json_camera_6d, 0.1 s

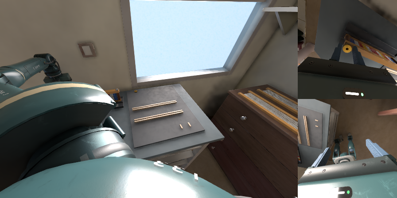R 363 19 92, 0 74 67, 68 49 -54, 110. L -520 -38 636, -1 75 67, 90 -28 32, 33. Base. Head 47 42. Camera 549, 0 -74 -67
{"right": {"position": [0.363, 0.019, 0.092], "rotation": [0.732, -0.456, 0.506, 0.681, 0.491, -0.543], "gripper": 0.110}, "left": {"position": [-0.520, -0.038, 0.636], "rotation": [-0.429, -0.604, 0.672, 0.903, -0.282, 0.323], "gripper": 0.033}, "base": [0.000, 0.000, 0.000], "head": [0.821, 0.734]}

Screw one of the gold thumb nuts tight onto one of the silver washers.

{"right": {"position": [0.363, 0.019, 0.092], "rotation": [0.732, -0.456, 0.506, 0.681, 0.491, -0.543], "gripper": 0.110}, "left": {"position": [-0.520, -0.039, 0.636], "rotation": [-0.483, -0.585, 0.651, 0.876, -0.319, 0.363], "gripper": 0.033}, "base": [0.000, 0.000, 0.000], "head": [0.820, 0.734]}
